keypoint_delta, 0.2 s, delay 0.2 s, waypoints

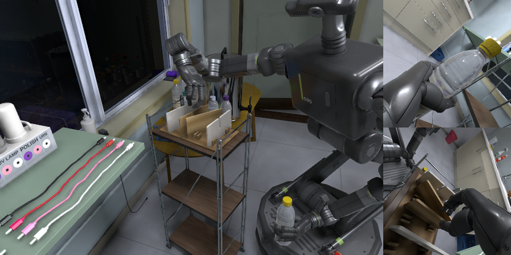R -20 434 909, -19 97 -17, 69 1 -72, 16, tips 15 31 124, 24 62 126, 6 62 126, -10 41 66, -22 39 59. L 268 861 716, -95 1 32, 32 3 95, 27, tips 16 -21 124, 24 -75 128, 4 -51 115, -12 -51 117, -28 -91 108. Base. Camera 1278, -3 51 86, 100 6 0

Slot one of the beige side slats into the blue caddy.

R500515500497500503503500497t500499500i500500499m500500500r500500500l500500500 L501497500494504485504505514t501491499i500502500m500503498r500503499l500499500 B500501500
